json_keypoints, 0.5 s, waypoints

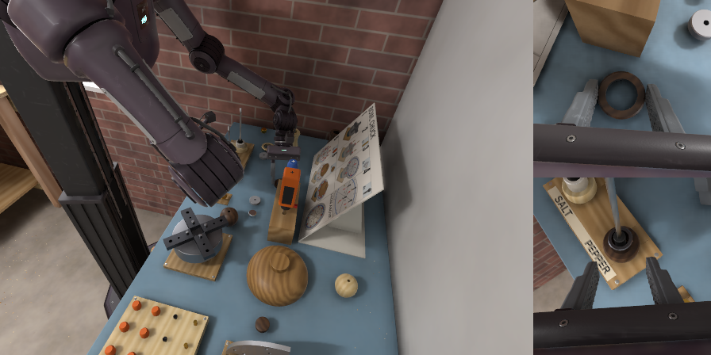R 255 77 94, 47 39 -79, 64 -77 0, 50. L 473 44 17, -5 -61 -79, -100 9 0, 51. Base. Camera 294 -651 680, 13 73 -67, 99 -11 8
{"right": {"points": [198.3, 29.7, 188.4, 232.6, 104.0, 93.8, 277.8, 50.1, 94.1]}, "left": {"points": [479.8, 117.8, 111.5, 438.1, 47.4, 16.9, 508.4, 40.9, 17.1]}, "base": [0.0, 0.0, 0.000]}

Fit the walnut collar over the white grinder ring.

{"right": {"points": [198.4, 29.8, 188.4, 232.7, 104.1, 93.8, 277.9, 50.2, 94.0]}, "left": {"points": [478.6, 119.0, 112.5, 439.5, 48.4, 17.9, 504.5, 42.3, 18.1]}, "base": [-0.1, 0.1, 0.000]}
